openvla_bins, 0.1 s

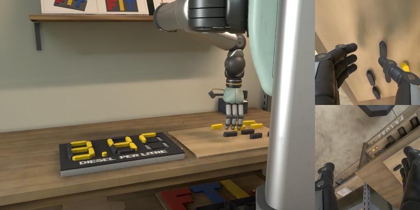R 589 -78 959, 1 97 22, -96 -5 28, 126, tips 0 -75 145, 23 74 147, 0 74 147, -23 74 147. L 293 72 1204, 0 97 22, 3 -22 97, 40, tips 0 30 145, 23 -28 147, 0 -28 147, -23 -28 147. Base. Camera 425, -1 -97 -23

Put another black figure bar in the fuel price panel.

128 128 128 128 128 128 255 128 128 128 128 128 128 128 128 128 128 128 128 146 128 131 129 114 124 82 128 128 128 128 128 128 128 128 128 128 128 128 128 128 128
